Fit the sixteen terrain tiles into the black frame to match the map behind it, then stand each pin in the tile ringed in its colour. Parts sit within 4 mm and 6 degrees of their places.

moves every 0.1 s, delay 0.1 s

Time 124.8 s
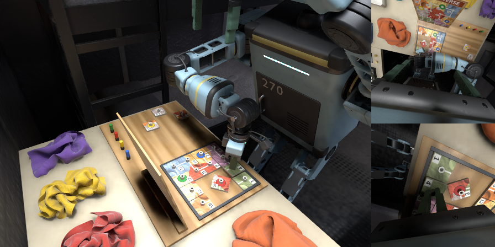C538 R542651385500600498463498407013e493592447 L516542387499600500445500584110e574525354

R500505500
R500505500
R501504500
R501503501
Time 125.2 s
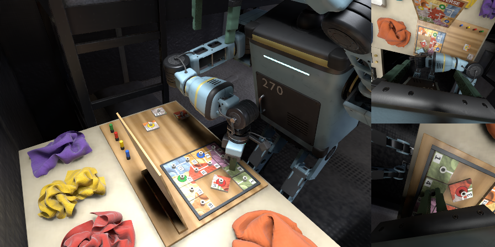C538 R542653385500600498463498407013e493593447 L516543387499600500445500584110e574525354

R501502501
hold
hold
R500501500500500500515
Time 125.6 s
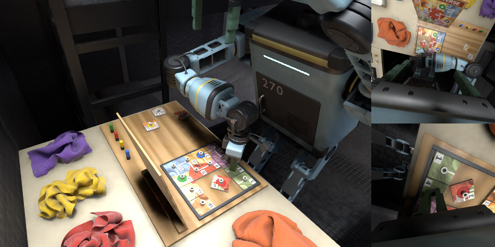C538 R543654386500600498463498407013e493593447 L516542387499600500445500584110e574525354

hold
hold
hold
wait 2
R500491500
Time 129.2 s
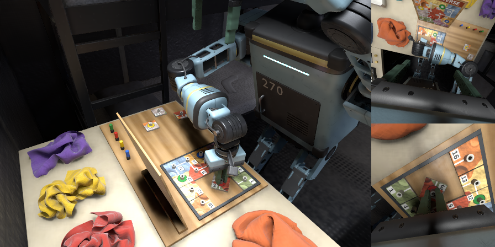C538 R531653371499600498405498468013e497594442 L516543387499600500445500584110e574525354

R500486501500488500500
R500490502500477500500
R500494502500467500500e498491501
R500497503500460500500e497490502
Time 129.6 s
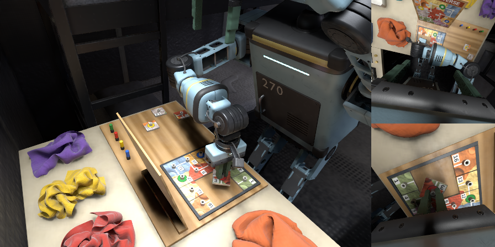C538 R531647371499600498413498450013e496591442 L516542387499600500445500584110e574525354

R500498504500458500500
R500500504500457500500
R499500504500457500500
R500500504500457500500
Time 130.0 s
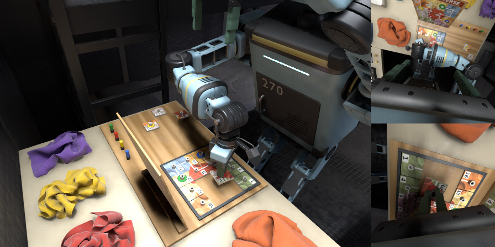C538 R530646373500600498467498406013e495588443 L516543387499600500445500584110e574525354

R500500504500457500500
R500500504500457500500e498494502
R500500504500457500500e498493502
R500500503500457500500e498495502
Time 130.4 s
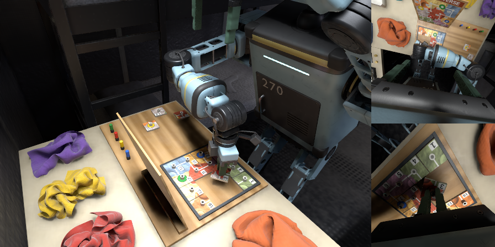C538 R530646375500600498524498403013e494587444 L516542387499600500445500584110e574525354

R500500504500457500500
R500500504500459500500
R500501503500463500500
R500505502500473500500
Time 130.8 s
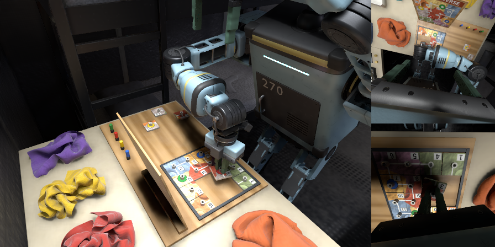C538 R530646376500600499578499437013e493585445 L516542387499600500445500584110e574525354

R500509502500483500500
R500511501500492500500
R500510500
hold
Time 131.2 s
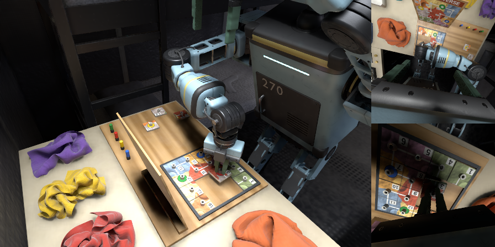C538 R530650377500600499593499462013e493587446 L516542387499600500445500584110e574525354

R500502500
hold
hold
hold
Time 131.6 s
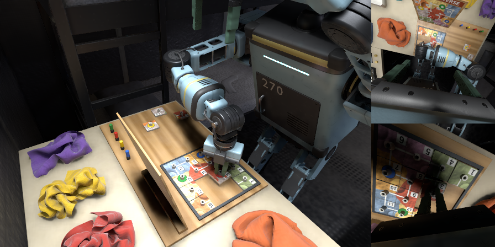C538 R530651377500600499593499462013e493588446 L516542387499600500445500584110e574525354

R500501500500505500500
R501502501500509500500e500498500
R500502501500507500500
R500501500
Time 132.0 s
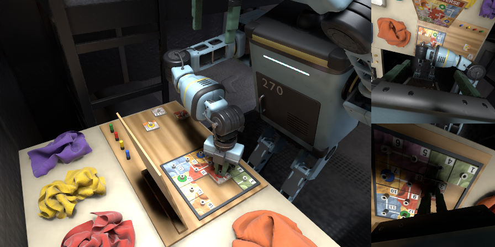C538 R530652377500600499589499454013e493588446 L516542387499600500445500584110e574525354

R500504500
R500506500
R501505501
R501503502
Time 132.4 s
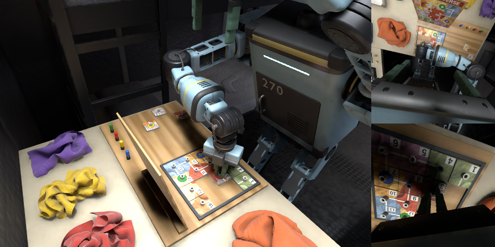C538 R531654377501600499589499454013e493589446 L515543387499600500445500584110e574525354

R501502503
R501502503
hold
R501502501
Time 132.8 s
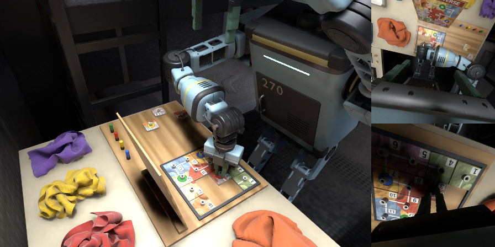C538 R531654378500600498589499454012e493589446 L516543387499600500445500584110e575525354

hold
R501502501500500500500
hold
R500500500
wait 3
R500500500500500500516
hold
hold
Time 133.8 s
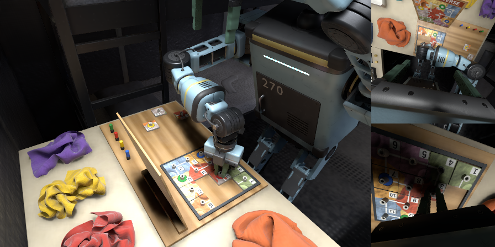C538 R531654378500600498589499454021e493589446 L516542387499600500445500584110e574525354

hold
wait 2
R500491501
R500484502500501500500
R497484507500506500500
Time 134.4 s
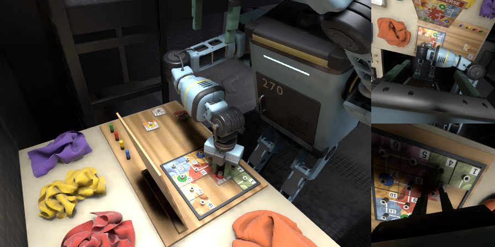C538 R531653378500600498589499454028e493588447 L515543387499600500445500584110e574525354

R491489514500512500500
R482493527500524500500
R474496540500535500500
R470497547500541500500
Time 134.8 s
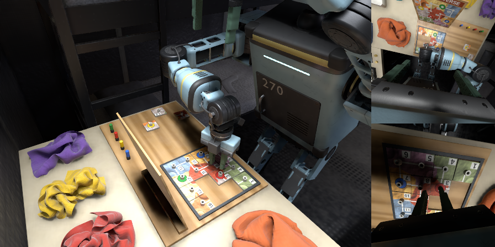C538 R525647387500600498572499431028e486586459 L516543387499600500445499584110e575525354

R469497550500543500500e485497556
R468498551500544500500e489496558
R468498550501544499500e493497561
R468499551501544499500
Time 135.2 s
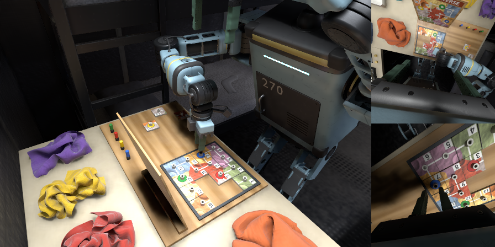C538 R512646406499600497523497403028e481585479 L516542387499600500445500584110e575525354

R468499551500545500500
R469500551500545500500
R469500550501544500500
R468501550501544499500
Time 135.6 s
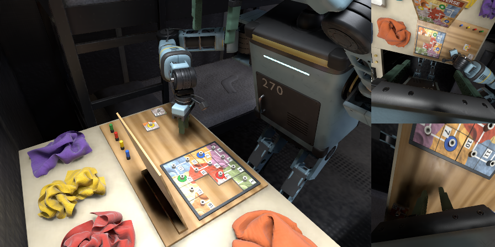C538 R496646431499600497448497414028e484585512 L516542387499600500445500584110e574525354

R468502550500544499500e519493549
R468503551500544500500
R469503550500544500500
R471504548501542499500
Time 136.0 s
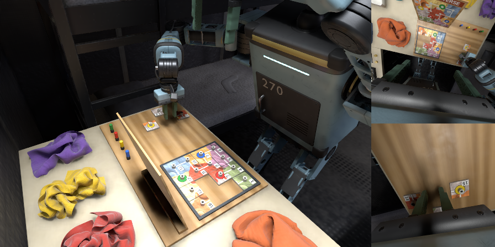C538 R481647453499600498406498466028e493583533 L515543387499600500445500584110e574525354

R473504543501538499500
R480503531500528500500
R488502519500517500500
R494504509501508500500
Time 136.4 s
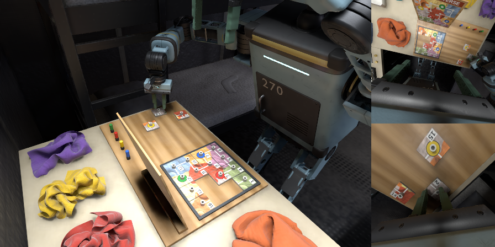C538 R471648470499600498401500516028e500582542 L515542388499600500445500584110e574525354

R498507502
hold
R500502499
R500501500
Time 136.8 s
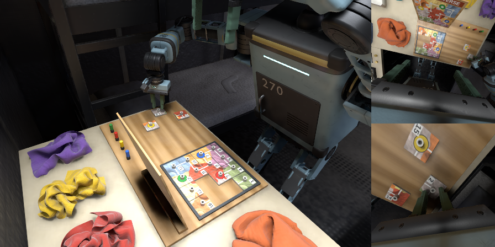C538 R470650471499600499402500520028e500582542 L515543387499600500445500584110e574525354

hold
hold
hold
R500505500
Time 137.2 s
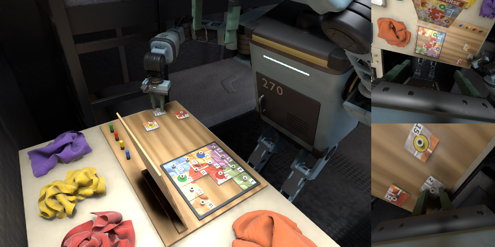C538 R470650471499600499402500520028e500582542 L516542387499600500445500584110e574525354

R501509500
R501509500
R500507500
hold
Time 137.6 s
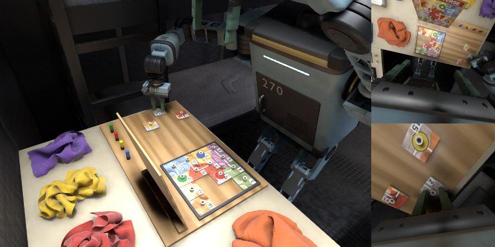C538 R470654471500600499402500520028e500583542 L516542387499600500445500584110e574525354

hold
R500500500500500500478
hold
hold
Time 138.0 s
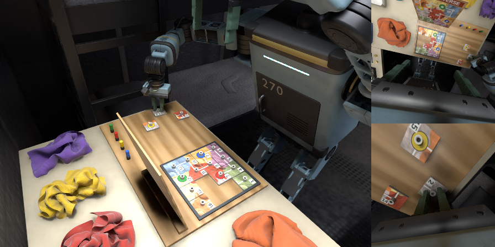C538 R470654471500600499402500520015e500583542 L516542387499600500445500584110e574525354

hold
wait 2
R500494500
R501487499500499500500
R504484494500497500500
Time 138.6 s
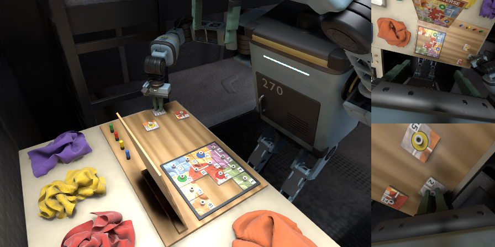C538 R470652471499600499402500520013e500583542 L515543387499600500445500584110e574525354

R509485486500494500500
R517488471500488500500e487497484
R524490459500482500500
R528493452500478500500
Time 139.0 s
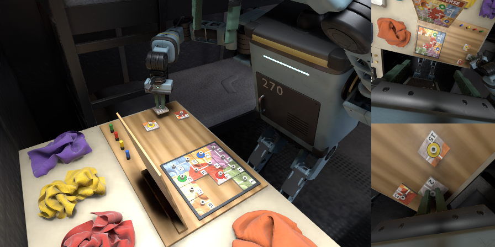C538 R474647464499600499400500510013e497582539 L516542388499600500445500584110e574525354

R531496449500477500500
R532498448500477500500
R532498448500477500500e479502449
R531498448500477500500e482501446
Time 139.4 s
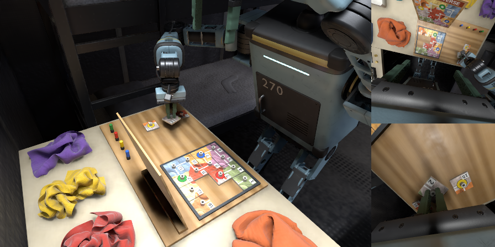C538 R490645440499600499404499471013e485584515 L515542387499600500445500584110e574525354

R531498448500478500500e486502443
R532500449500478499500e491504441
R531499449499477499500e496503441
R531500448499477500500e501503440
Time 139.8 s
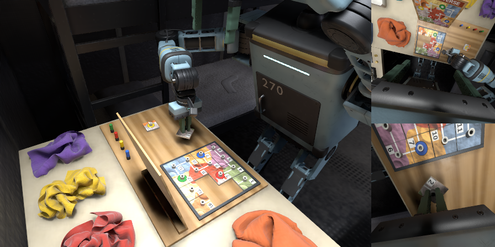C538 R505644417500600500420500440013e481585488 L515542387499600500445500584110e574525354

R531501448499477500500e506502438
R531501449500477500500
R532502449500477500500
R532502448499477500500
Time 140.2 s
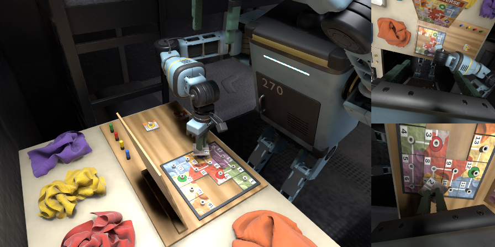C538 R519644395500600500446500416013e486586461 L515543387500600500445500584110e574525354

R531503449499478500500
R530503452499479500500e526499451
R527504456499480500500
R519507467499485500500
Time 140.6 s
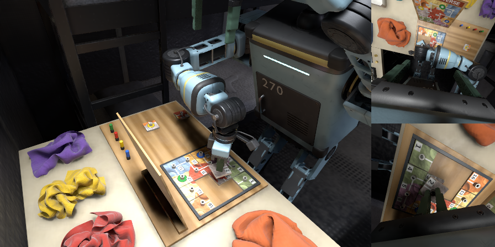C538 R532646375500600500474500404013e494587444 L516543387499600500445500584110e574525354

R511511481499492500500
R504511492499497500500
R501509498500499500500
R500506500
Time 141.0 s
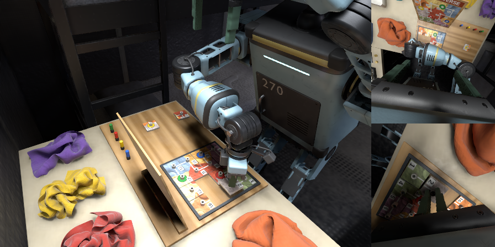C538 R538649365499600499489499401013e501589435 L516542387499600500445500584110e574525354

hold
hold
R499500501
hold
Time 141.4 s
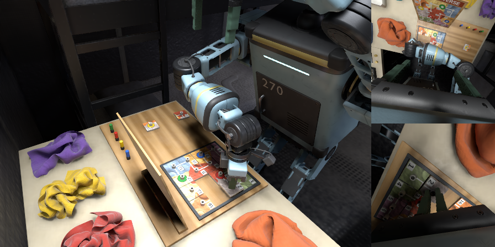C538 R538651365499600499489499401013e502590434 L516542387499600500445500584110e574525354

hold
hold
R500502500
R499503500
R499504500
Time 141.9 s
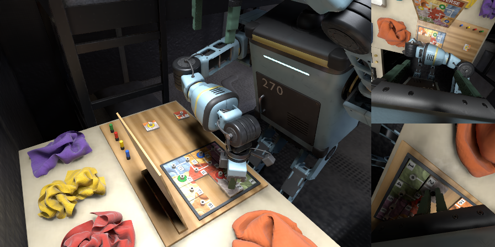C538 R538652365499600499489499401013e502590435 L516542387499600500445500584110e574525354

R500504500
R501504501
R502504502
R503504502
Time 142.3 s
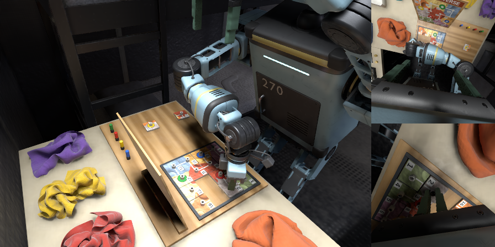C538 R538653366499600499489499401013e502591435 L516542387499600500445500584110e574525354

R503503501
hold
hold
R501501501500500500515
hold
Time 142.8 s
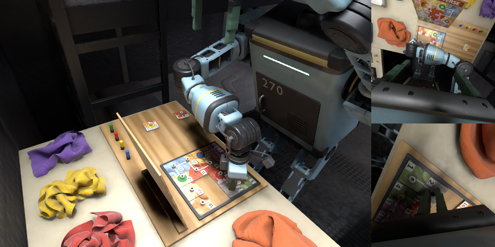C538 R539654366499600499489499401013e502591435 L515542387499600500445500584110e574525354

hold
hold
hold
hold
R500491499
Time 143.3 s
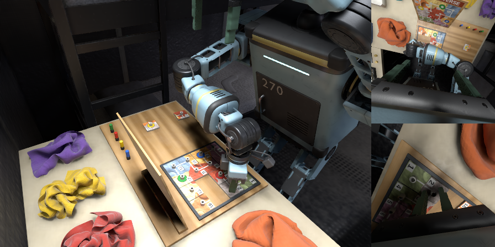C538 R539654366499600499489499401028e502592435 L516542387499600500445500584110e574525354

R499483500500501500500
R497484507500505500500
R494489515500511500500
R488493529500520500500e481495525
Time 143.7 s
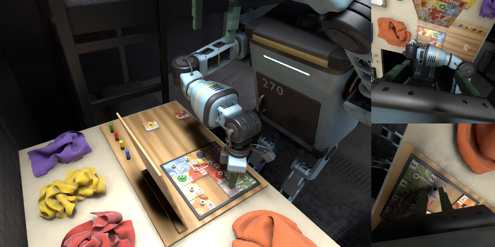C538 R538649368499600499483499401028e500589436 L516542387499600500445500584110e574525354

R482496542500529500500e474497538
R479497550500535500500e473500547
R479497554500537500500e476501551
R479497554500538499500e479501555
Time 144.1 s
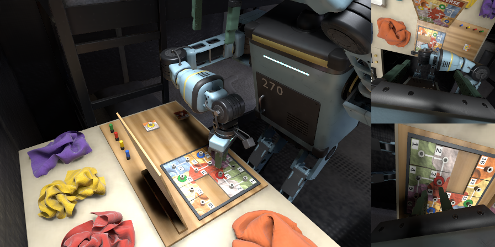C538 R528646390499600498436498423028e487588457 L515542387499600500445500584110e575524354

R479499554501539499500
R478499555501538500500
R478499555501538500500
R478500555501538499500
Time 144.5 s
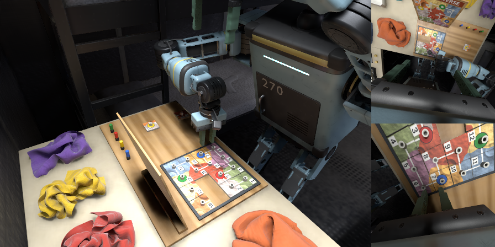C538 R518645414500600498404499472028e481589483 L515543387499600500445500584110e575525354

R478501554500538500500
R478502554500538500500e508495565
R478503554501538500500e514493565
R479503554501538499500e520494564
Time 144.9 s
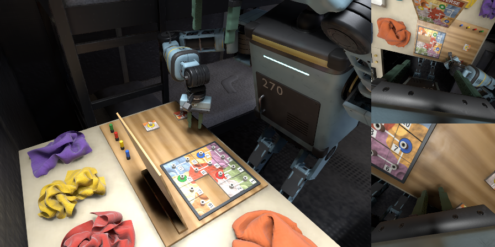C538 R509646435500600498403500523028e483588505 L515543387499600500445500584110e574525354

R479503553500537500500e526492562
R480504551500536500500
R481502546500533500500
R487504535501524500500
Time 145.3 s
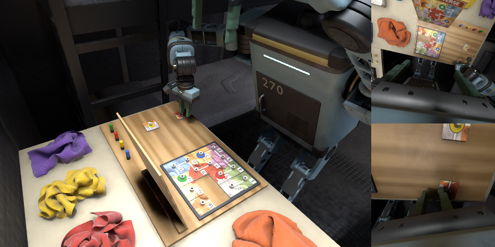C538 R500647457500600498430501571028e494585533 L516542388499600500445500584110e575524354

R491503521501514500500
R496505509500506500500
R499506502
R500505500
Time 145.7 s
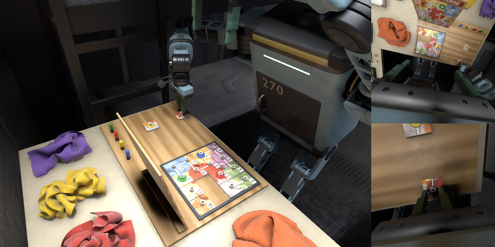C538 R496649465500600498445502583028e501583543 L516543387499600500445500584110e575524354

hold
hold
hold
R500505500501500500500
R500509500
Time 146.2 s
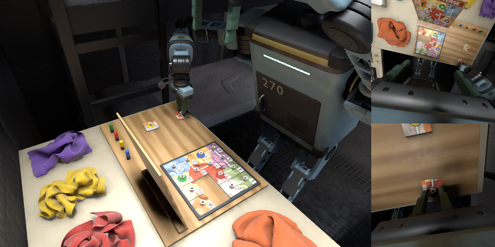C538 R496650465500600498445501583028e501583543 L516542387499600500445500584110e575524354

R500509500
R500507500
R500504500
hold
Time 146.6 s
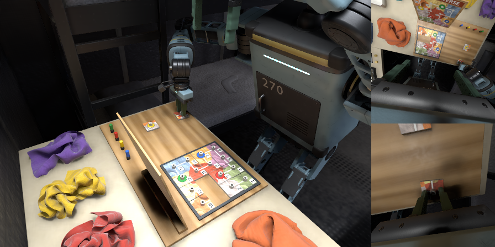C538 R496654465500600499445501583028e500585542 L516542387499600500445500584110e575524354

hold
R500500500500500500479
hold
hold
hold
